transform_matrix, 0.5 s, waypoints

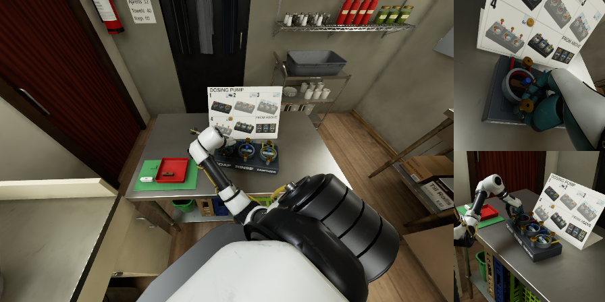R 428 -347 106, 1 0 -100, 36 -93 0, 18, tips 16 30 124, 23 62 126, 6 63 125, -9 40 62, -20 39 56. Base. Head -40 50. Camera 52 -53 682, 49 -41 -77, -64 -77 0
matrix: 0.934 0.357 0.006 0.428 0.357 -0.934 0.003 -0.347 0.006 0.000 -1.000 0.106; gripper: 0.018; thumb: 0.016 0.030 0.124; index: 0.023 0.062 0.126; middle: 0.006 0.063 0.125; ring: -0.009 0.040 0.062; little: -0.020 0.039 0.056
base: 0.000 0.000 0.000
head: -0.698 0.872

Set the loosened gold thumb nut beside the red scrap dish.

matrix: 0.206 0.979 0.004 0.427 0.979 -0.206 0.002 -0.348 0.003 0.003 -1.000 0.106; gripper: 0.003; thumb: 0.016 0.056 0.114; index: 0.021 0.048 0.120; middle: 0.006 0.050 0.120; ring: -0.010 0.041 0.058; little: -0.021 0.040 0.052
